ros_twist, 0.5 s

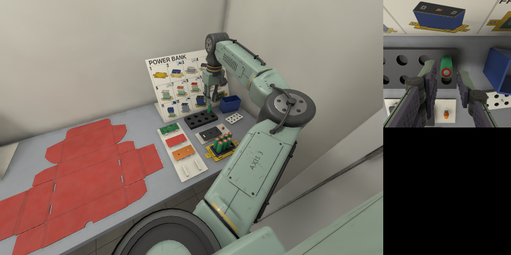R 728 -336 98, 0 0 -100, 9 -100 0, 26. Base. Head -22 46. Camera 231 -31 490, 64 -26 -72, -38 -93 0

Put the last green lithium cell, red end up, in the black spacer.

twist: {linear: {x: 0.001, y: 0.000, z: -0.023}, angular: {x: 0.00, y: 0.00, z: 0.00}}
gripper: {position: 0.026}
cmd_vel: {linear: {x: 0.000, y: 0.000}, angular: {z: 0.000}}
head: {pan: 0.00, tilt: 0.00}
